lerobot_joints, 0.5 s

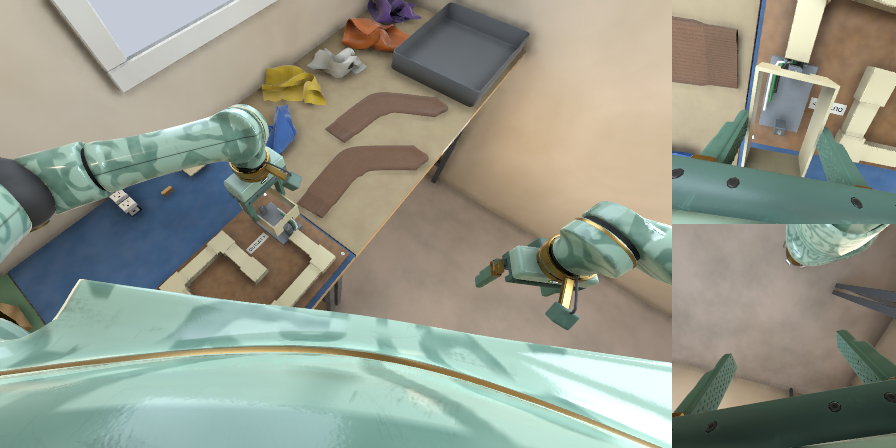R joints 58 71 -94 129 -146 83 -140, 277 -299 114, -1 0 -100, 0 100 0, 110. L joints 49 42 -72 104 89 -103 149, 396 202 99, 0 0 -100, -86 51 0, 72. Torso joints 469. Base. Camera 92 9 646, 45 6 -89, 14 -99 0
{"right_j1.pos": 58.0, "right_j2.pos": 71.0, "right_j3.pos": -93.8, "right_j4.pos": 128.8, "right_j5.pos": -146.5, "right_j6.pos": 83.1, "right_j7.pos": -139.8, "right_grip.pos": 100, "left_j1.pos": 49.4, "left_j2.pos": 42.3, "left_j3.pos": -72.0, "left_j4.pos": 103.8, "left_j5.pos": 89.3, "left_j6.pos": -102.9, "left_j7.pos": 149.0, "left_grip.pos": 65, "t1.pos": 469.2, "forward.pos": 0.0, "left.pos": 0.0, "turn_left.pos": 0.0}

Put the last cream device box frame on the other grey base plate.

{"right_j1.pos": 58.0, "right_j2.pos": 70.9, "right_j3.pos": -93.8, "right_j4.pos": 128.8, "right_j5.pos": -146.5, "right_j6.pos": 83.2, "right_j7.pos": -139.7, "right_grip.pos": 100, "left_j1.pos": 47.9, "left_j2.pos": 40.1, "left_j3.pos": -73.3, "left_j4.pos": 102.4, "left_j5.pos": 86.3, "left_j6.pos": -102.2, "left_j7.pos": 149.5, "left_grip.pos": 56, "t1.pos": 469.2, "forward.pos": 0.0, "left.pos": 0.0, "turn_left.pos": 0.0}
